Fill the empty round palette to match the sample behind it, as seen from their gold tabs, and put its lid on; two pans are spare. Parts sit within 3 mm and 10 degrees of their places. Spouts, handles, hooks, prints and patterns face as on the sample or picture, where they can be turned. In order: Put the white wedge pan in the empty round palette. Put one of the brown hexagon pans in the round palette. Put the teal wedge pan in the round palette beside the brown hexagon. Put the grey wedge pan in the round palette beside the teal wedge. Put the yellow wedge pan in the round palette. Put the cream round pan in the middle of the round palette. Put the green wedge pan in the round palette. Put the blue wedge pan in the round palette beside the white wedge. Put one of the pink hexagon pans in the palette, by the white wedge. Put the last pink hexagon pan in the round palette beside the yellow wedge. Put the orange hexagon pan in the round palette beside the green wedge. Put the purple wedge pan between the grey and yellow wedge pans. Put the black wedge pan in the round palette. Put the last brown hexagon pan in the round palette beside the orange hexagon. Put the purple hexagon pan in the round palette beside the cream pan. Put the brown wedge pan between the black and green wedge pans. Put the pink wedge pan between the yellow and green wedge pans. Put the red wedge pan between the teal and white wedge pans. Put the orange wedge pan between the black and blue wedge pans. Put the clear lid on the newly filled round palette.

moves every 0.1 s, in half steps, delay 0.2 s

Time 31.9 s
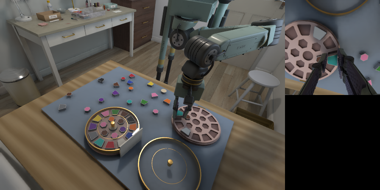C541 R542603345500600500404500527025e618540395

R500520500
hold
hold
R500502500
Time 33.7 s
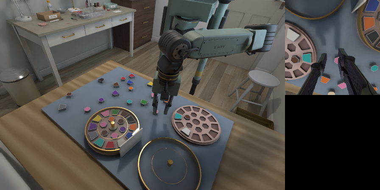C541 R520600348500600500402500518028e603542383

R373500512500484502500
R375498512500484502500
R373498512500484502500
R371502511498484502500
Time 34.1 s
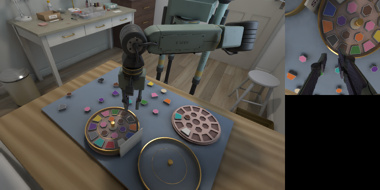C541 R489599351501600500400501505028e573539373

R371502511498484502500
R375504512500484502500
R377510511500486502500
R375518510498486502500
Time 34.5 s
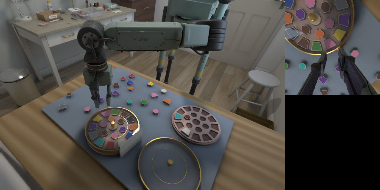C541 R464599354501600500400501494028e552539372

R377522511498484502500
R388524509498486502500
R417518505498490502500
R451512502498494502500
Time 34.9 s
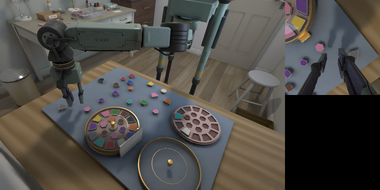C541 R437602357501600501402501482028e525545377

R478506499
hold
hold
hold
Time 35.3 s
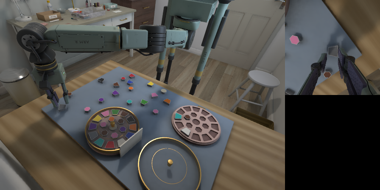C541 R424605358501600500403500477028e511549384

hold
hold
R500508498500500500505
R500516498502502500500
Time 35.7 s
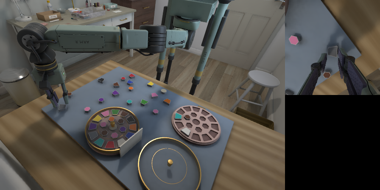C541 R424605358500600500403500477028e511549383

R500520500
R500518500500500500500
hold
R500504500
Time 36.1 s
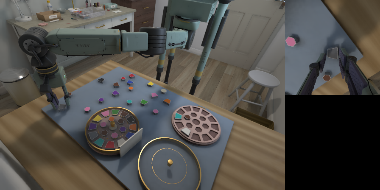C541 R424609358500600500402500478033e511551383

hold
hold
R500500500500500500487
hold
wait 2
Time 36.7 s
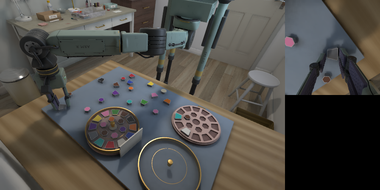C541 R424609358500600500403500478028e511551383

hold
hold
R500500500500500500494
hold
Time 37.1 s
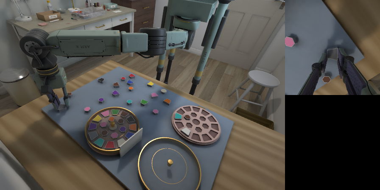C541 R424609358500600500403500478025e511551383

R500492500
R500474500
R508466500500502500500
R524474501500506500500
R555478499500514500500
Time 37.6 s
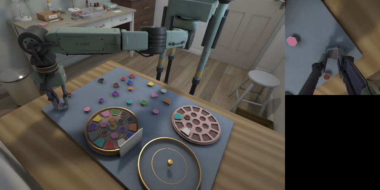C541 R425605358500600500402500478025e512549383

R592476499500522500500
R619472499502528500500
R633474500502530498500
R637480499502532498500
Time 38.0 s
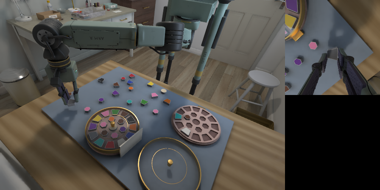C541 R439601358499600499400499490025e525544378

R635490500502532498500e632490487
R637496500502532498500e632500495
R639500501502532498500
R637500500502532498500
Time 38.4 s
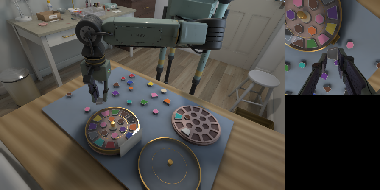C541 R472597357499600499401499517025e562539372

R637500499500534498500
R635502498500534498500
R635504500502532498500
R637508500502532498500
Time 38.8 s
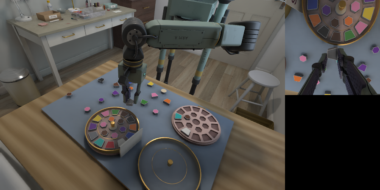C541 R502597357499600499409500540025e590540378

R635510500502532498500
R635510498500532498500
R633512498500532498500
R606514500500526498500e573536559
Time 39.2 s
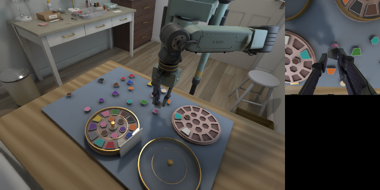C541 R531599357499600500421500561025e615545390

R574516499500518498500
R537514500
R515508499500502498500
hold
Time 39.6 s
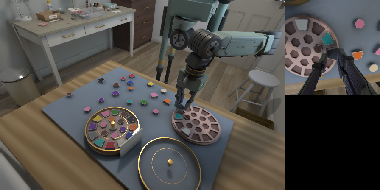C541 R548602357500600500430500571025e627551400

hold
hold
R498508500
R498516500
R498520500
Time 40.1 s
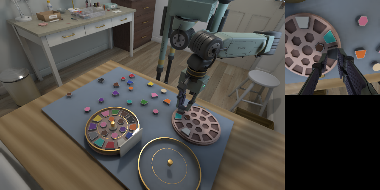C541 R548602356500600500430500571025e627552400

R500520502
R500512502
hold
hold
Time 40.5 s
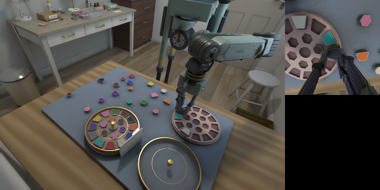C541 R548606357500600500430500571025e627553400

R500502500500500500510
R500502500500500500503
R500494500
R500478498
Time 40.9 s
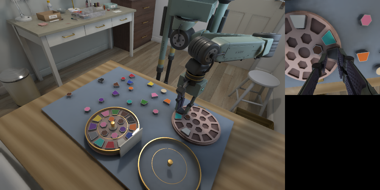C541 R548607357500600500430500571028e627553400

R495474505
R486482517
R473490539500498500500
R455492566502496500500
